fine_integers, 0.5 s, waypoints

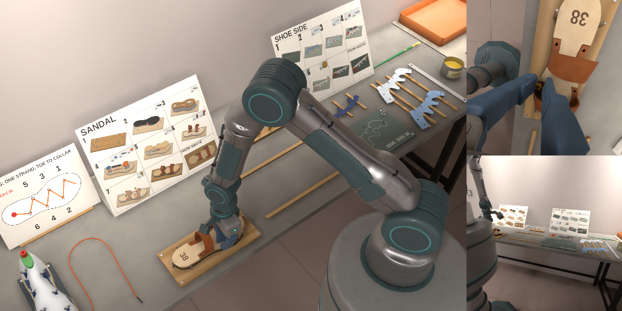R 335 346 52, 0 2 -100, 97 24 1, 14. Base. Camera -464 573 1354, 63 -20 -75, -31 -95 0
33533,34622,5198,-19340,-24622,-264,1432,0,0,0

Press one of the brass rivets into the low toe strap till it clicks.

32422,34329,5278,-19559,-24879,-599,1432,-10,18,1
